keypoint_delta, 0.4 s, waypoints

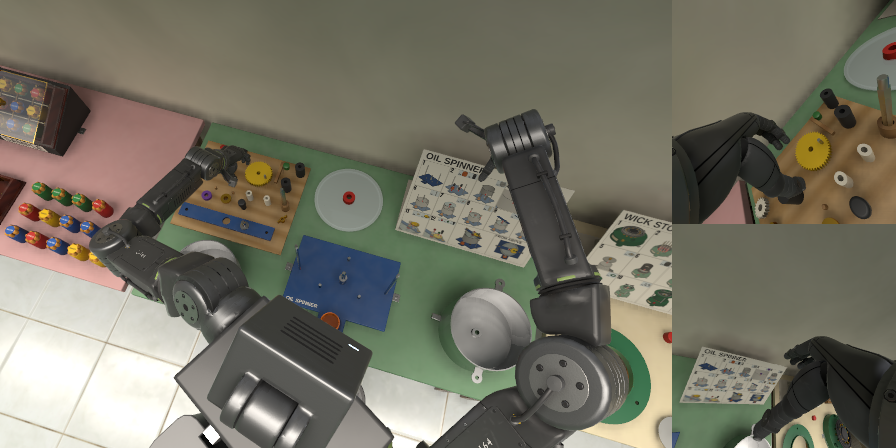R 315 639 373, 0 100 0, 72 0 70, 81, tips 13 -10 103, 18 89 104, 3 90 105, -11 90 102, -24 88 86. L -249 1106 597, 0 100 0, -46 0 -89, 46, tips 13 -10 104, 20 -69 105, 5 -69 105, -8 -34 55, -18 -33 50. Base. Camera 2055, 3 93 36, 100 -3 0

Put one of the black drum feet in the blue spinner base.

R500500500 L434563543510501497487500507t500500500i500500500m500500500r500500500l500501499 B500500500
